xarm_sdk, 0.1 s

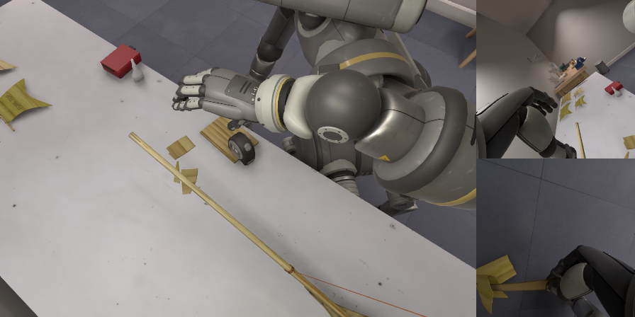R 404 -166 199, -26 75 -61, -2 -64 -77, 0, tips 13 34 104, 18 42 105, 3 42 105, -10 38 102, -23 40 92. L 572 272 1092, 38 -26 -89, -74 50 -45, 66, tips 12 0 104, 18 -79 105, 4 -78 106, -11 -79 102, -23 -80 90. Camera 578 566 1466, -8 -48 -87, -99 14 1
right.set_servo_cartesian([403.6, -165.6, 198.5, -128.4, 10.2, 11.3])
right.set_gripper_position(0)
right.move_thumb(13.1, 33.8, 103.7)
right.move_index(17.7, 42.4, 104.6)
right.move_middle(3.4, 41.6, 105.0)
right.move_ring(-10.4, 37.9, 102.5)
right.move_little(-23.3, 39.9, 91.7)
left.set_servo_cartesian([571.5, 272.4, 1092.2, -153.0, -0.2, -123.9])
left.set_gripper_position(696)
left.move_thumb(12.2, 0.2, 104.3)
left.move_index(17.7, -78.7, 105.4)
left.move_middle(3.6, -78.1, 105.5)
left.move_ring(-10.7, -78.6, 102.0)
left.move_little(-23.1, -80.1, 89.8)

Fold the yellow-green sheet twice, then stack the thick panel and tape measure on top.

right.set_servo_cartesian([403.5, -166.1, 198.1, -128.2, 10.2, 11.3])
right.move_thumb(16.5, 65.3, 85.1)
right.move_index(14.5, 17.6, 87.8)
right.move_middle(4.8, 26.2, 94.6)
right.move_ring(-10.4, 37.8, 102.5)
left.set_gripper_position(697)
left.move_index(17.7, -78.9, 105.4)
left.move_middle(3.7, -78.3, 105.5)
left.move_ring(-10.7, -78.7, 102.0)
left.move_little(-22.9, -80.0, 89.6)
